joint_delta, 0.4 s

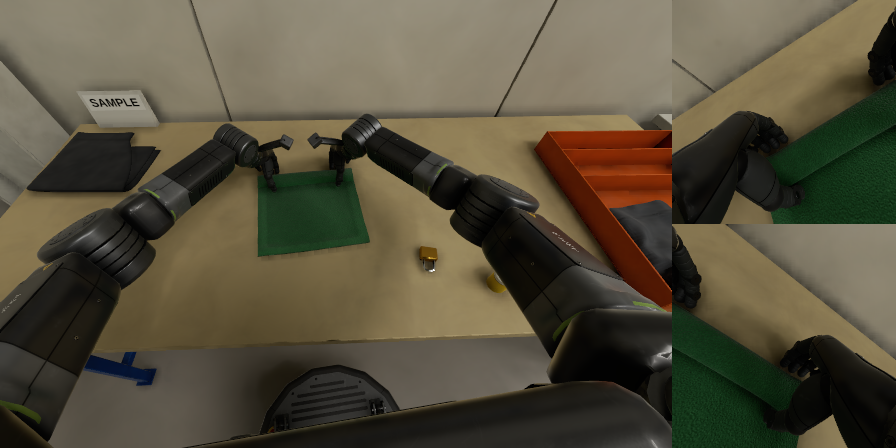R joints 66 15 -68 52 47 -53 40, 672 -96 20, -4 13 -99, 100 4 -4, 60, tips 15 9 124, 21 84 125, 4 84 125, -13 85 121, -27 87 109. L joints 67 14 -70 50 48 -52 40, 673 84 21, -4 -14 -99, -100 4 4, 60, tips 15 -9 124, 21 -84 126, 4 -84 125, -12 -85 122, -28 -87 110. Torso joints 303. Base. Head -8 52. Camera 84 -11 585, 58 -9 -81, -14 -99 0

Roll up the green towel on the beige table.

R500497500492501504496499t500500500i500500500m500500500r500500500l500500500 L500494501487502506494500t500500500i500500500m500500500r500499500l500500500 B500500500
